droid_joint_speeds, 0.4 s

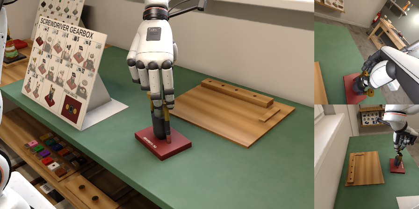R joints -3 18 91 -67 129 101, 511 -75 152, -1 -2 -100, -80 -59 1, 15, tips 22 48 176, 34 83 178, 8 86 178, -15 60 80, -31 59 73. Torso joints 391. Base. Camera -20 -633 566, 58 65 -49, 71 -70 -8

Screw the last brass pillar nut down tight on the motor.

[0.15, 0.16, -0.22, 0.06, 0.39, 0.29, 1.00, 0.000, 0.000, 0.000, 0.000, 0.000, 0.000, 0.000, 0.000, 0.000, 0.000, 0.000, 0.000, 0.000, 0.000, 0.000, 0.000, 0.000, 0.000, 0.000]
